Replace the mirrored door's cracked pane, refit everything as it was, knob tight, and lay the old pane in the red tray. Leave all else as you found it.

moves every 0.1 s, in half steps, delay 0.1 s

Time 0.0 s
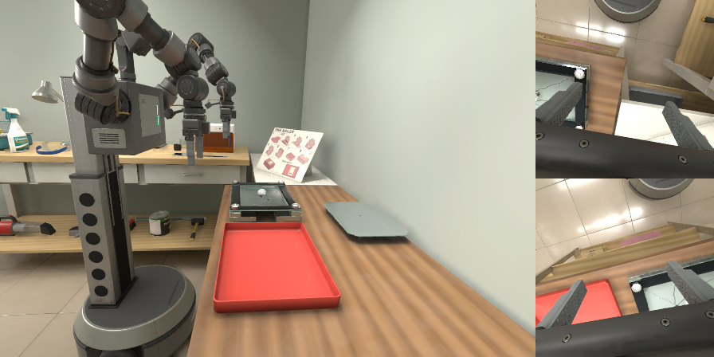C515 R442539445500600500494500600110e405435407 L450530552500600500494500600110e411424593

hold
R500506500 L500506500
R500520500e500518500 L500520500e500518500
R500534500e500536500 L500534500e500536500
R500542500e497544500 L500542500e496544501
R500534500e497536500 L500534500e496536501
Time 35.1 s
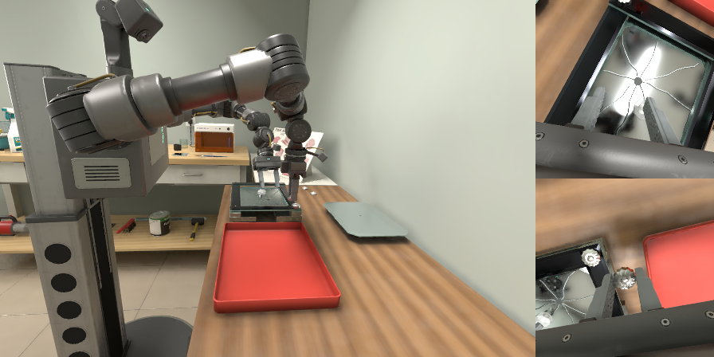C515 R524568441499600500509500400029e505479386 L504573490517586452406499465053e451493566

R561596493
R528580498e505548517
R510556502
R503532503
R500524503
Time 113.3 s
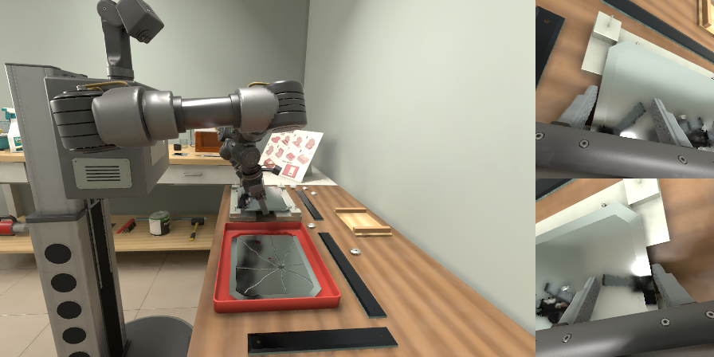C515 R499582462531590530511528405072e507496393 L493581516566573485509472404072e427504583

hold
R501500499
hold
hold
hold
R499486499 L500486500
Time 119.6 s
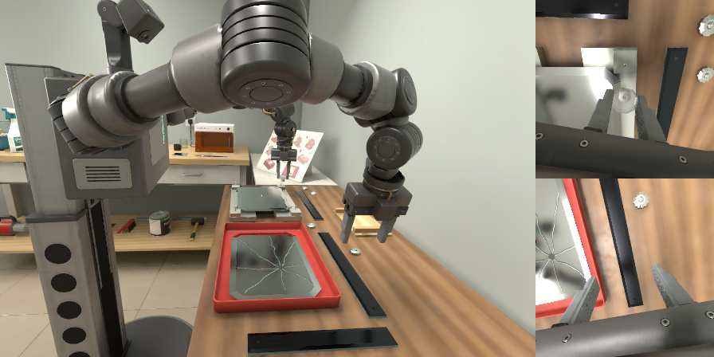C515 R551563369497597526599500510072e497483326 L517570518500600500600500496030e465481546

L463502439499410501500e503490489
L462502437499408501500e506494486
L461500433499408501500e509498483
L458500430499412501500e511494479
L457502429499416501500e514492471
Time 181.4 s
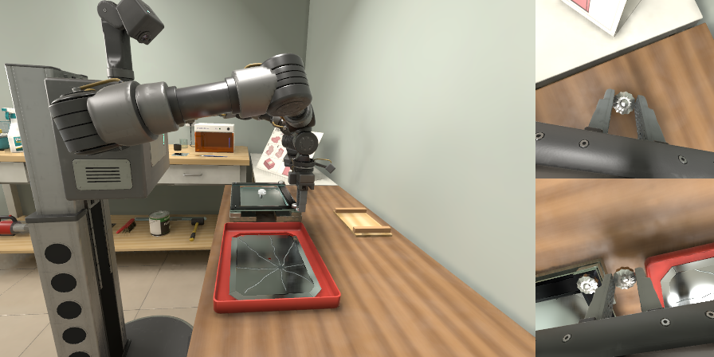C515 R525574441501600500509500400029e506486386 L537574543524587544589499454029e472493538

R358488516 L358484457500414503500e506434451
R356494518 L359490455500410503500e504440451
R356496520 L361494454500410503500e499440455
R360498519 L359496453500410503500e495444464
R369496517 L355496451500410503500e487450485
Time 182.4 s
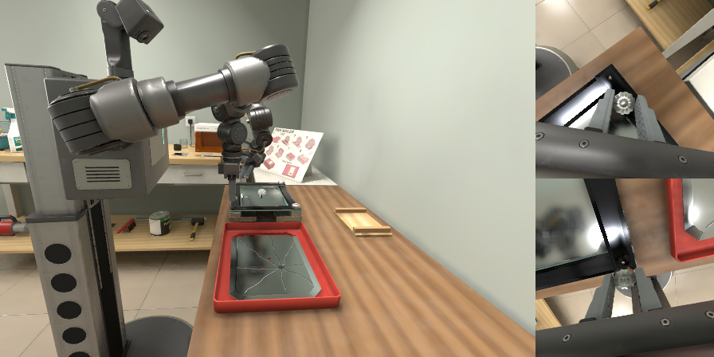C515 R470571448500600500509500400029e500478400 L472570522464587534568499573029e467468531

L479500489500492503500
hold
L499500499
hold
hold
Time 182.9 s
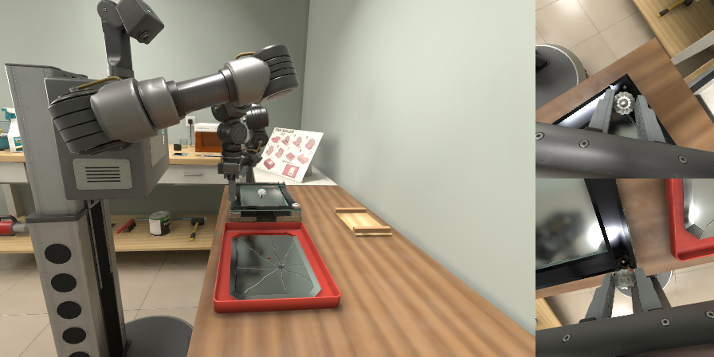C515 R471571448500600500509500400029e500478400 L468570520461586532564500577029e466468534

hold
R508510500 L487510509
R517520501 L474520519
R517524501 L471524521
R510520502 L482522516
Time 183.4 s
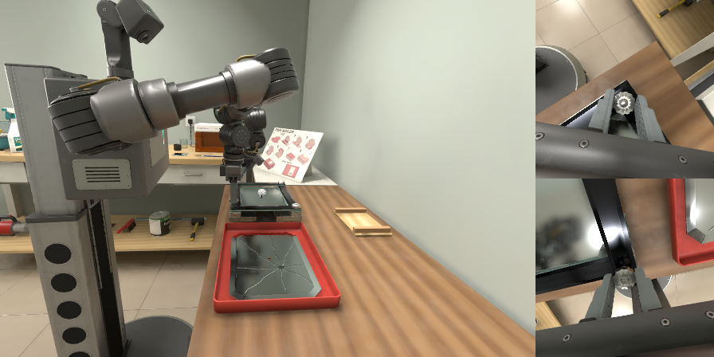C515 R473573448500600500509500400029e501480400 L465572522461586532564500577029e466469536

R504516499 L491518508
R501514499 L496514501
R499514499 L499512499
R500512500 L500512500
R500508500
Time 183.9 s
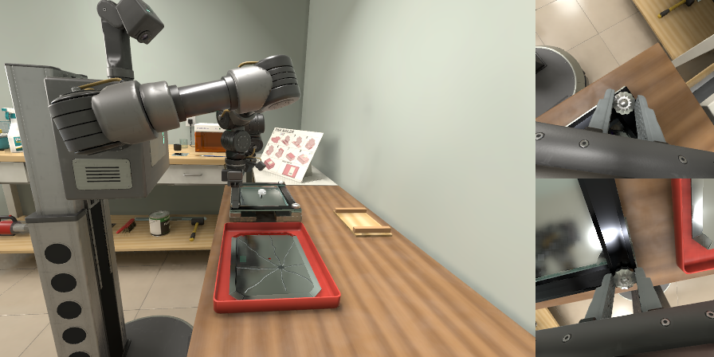C515 R473577448500600500509500400029e502483400 L463576524461586532564500577029e466473538

L500504500
hold
hold
R500500500500500500510 L500500500499500499510
R500500500500500500508 L500500500499500499508
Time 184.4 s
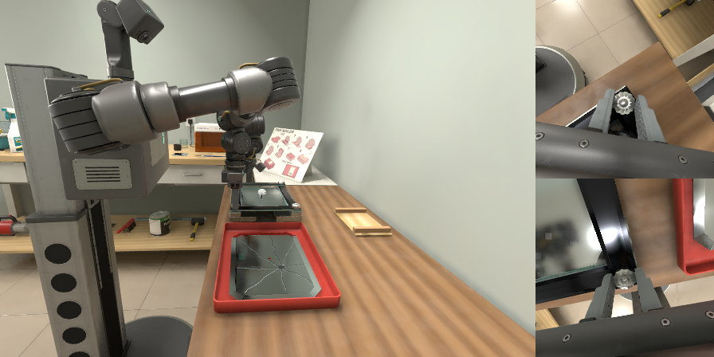C515 R474578448500600500509500400029e502484401 L463577524461586532564500577029e467474538

hold
hold
R500496500 L500492500
R500486500 L497478503
R498480507 L490474495
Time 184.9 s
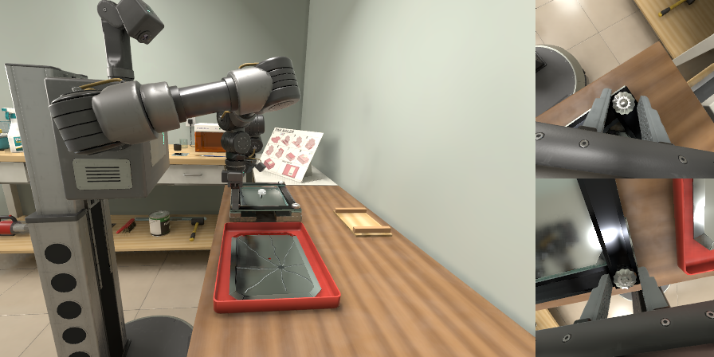C515 R474577448500600500509500400037e502484401 L463576524462587532564500577037e466473539

R496478520 L480478483
R496486528 L478492476
R496500528 L482504481
R496512520 L491514487e509506489
R498516510 L496516493
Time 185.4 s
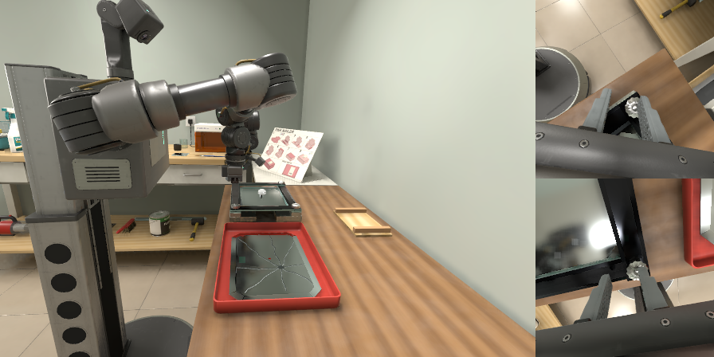C515 R473575453500600500509500400037e500482404 L459573520462587532564500577037e465471539

R500516503 L499516496
R500520503 L500520497
R500524503 L500524497
R500528503 L500526497
R501528504 L499528499
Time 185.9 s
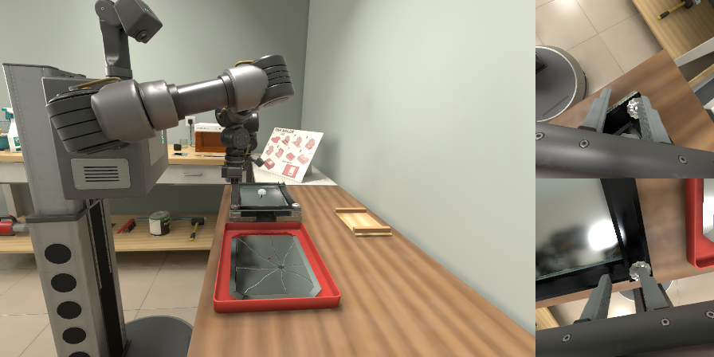C515 R473575454501600499509499400037e500482406 L459574520463586534563497577038e467471536

hold
hold
hold
R501512504506500503533 L499510499491500505532
R501494504 L499496499
R504472502506500500500e499472482 L499490499
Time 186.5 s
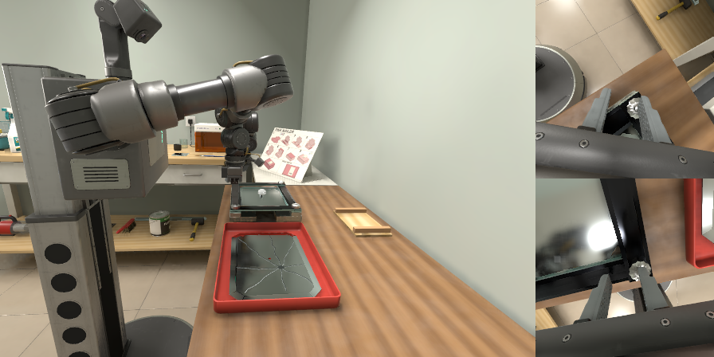C515 R473575454501600498509498400037e499482406 L459574520463586535563496577038e467471536

R510448493504498496500e488438478 L501486501494504503500
R525422474503498492500e482406460 L504464502499518501500
R545408451503496486500 L510444505499538501500
R571414427504496480500 L525430510501558501500
R592432408504496478500 L539430516503574503500e477426454
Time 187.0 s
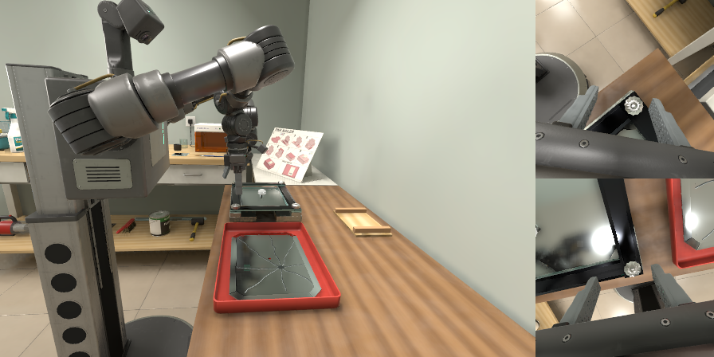C515 R478562450506600500511500401070e497467398 L460568521465587536572500569070e464465535

R604452400503496476500e497450384 L551436521504582502500e473418441
R605466396503496473500e488452386 L558446522504584502500e469430455
R607472394503494470500e487466385 L561456523503586500500e470450479
R607476394504494469500e493490379 L563466524504586499500
R608480396503494470500e496508374 L567472523504586499500
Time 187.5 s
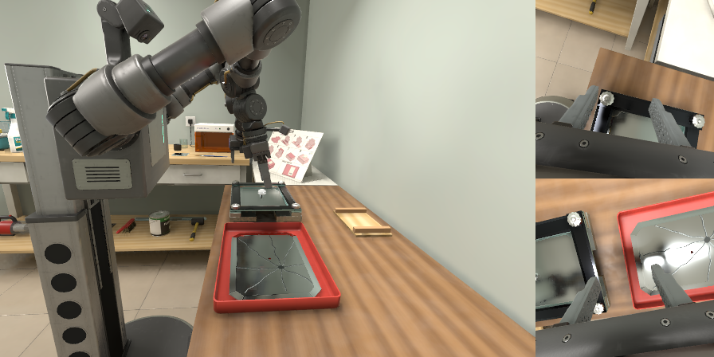C515 R502550425527596504515500401070e495455370 L472553525495585552600500509070e457449526

R610480395504496472500e492522369 L570474520504586499500
R608480393505496473500e485532365 L570478517504586499500
R607478394505496473500e479538365 L571480519503586497500e455518596
R599480401504496478500e474542377 L573482517503586497500
R590482412502498482500e475552393 L577482519502586496500
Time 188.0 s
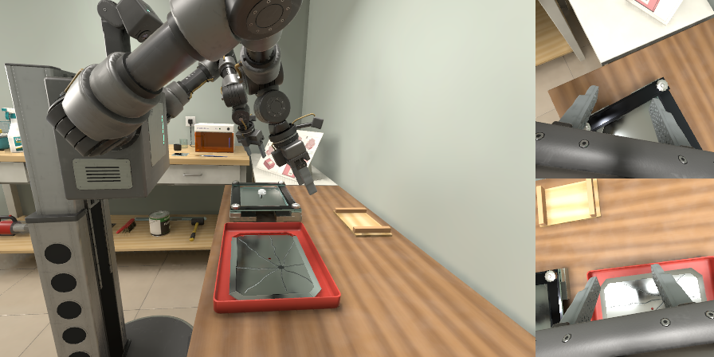C515 R528544399548587510519500402070e492460337 L489547530532584544580500440070e449447538

R570486431502498487500 L580482519502580496500e433572631
R546492453 L576482520500572497500e438590625
R522494477 L563484518500556497500
R509498495500500497500 L547488516500538497500
L527494508500520497500
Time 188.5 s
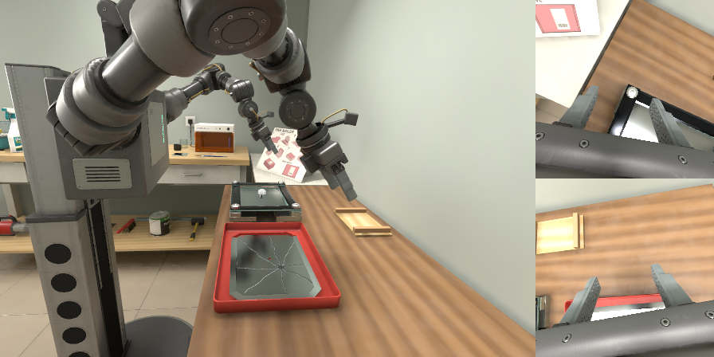C515 R543541383555582512521500402070e487469319 L507542534554582517529500404070e435462566

hold
hold
hold
hold
hold
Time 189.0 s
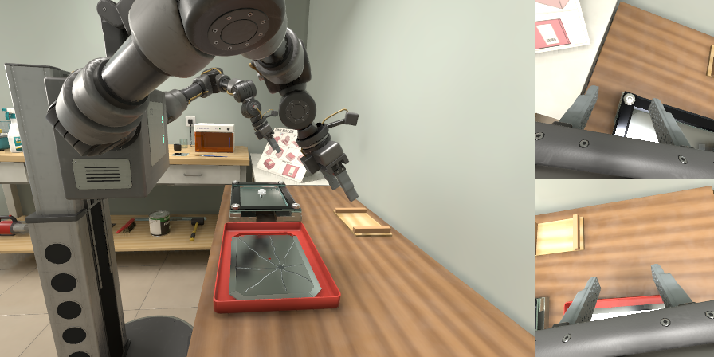C515 R543541383556582512521500402070e487469319 L511541535556582512521500402070e433465569

hold
R500500500 L500502497
R499500501
hold
hold
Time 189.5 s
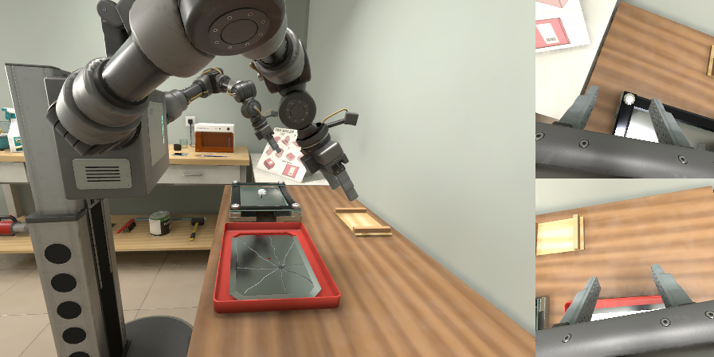C515 R543541384556582512521500402070e487469319 L511542535556582512521500402070e433465569

hold
hold
hold
hold
hold
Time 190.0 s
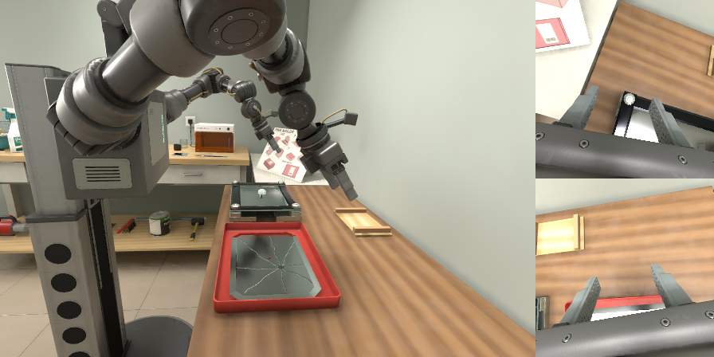C515 R543541384556582512521500402070e487469319 L511542535556582512521500402070e433465569

hold
hold
hold
hold
hold
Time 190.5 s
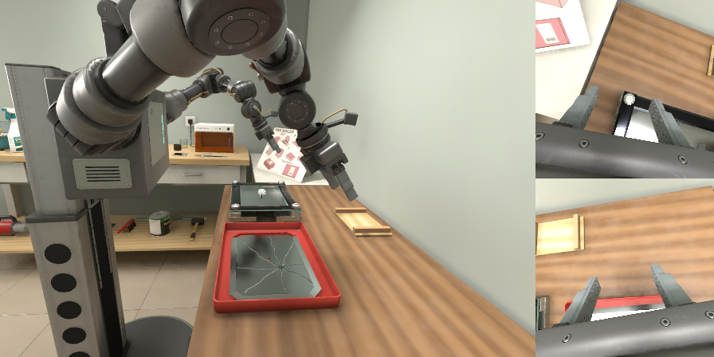C515 R543541384556582512521500402070e487469319 L511542535556582512521500402070e433465569

done
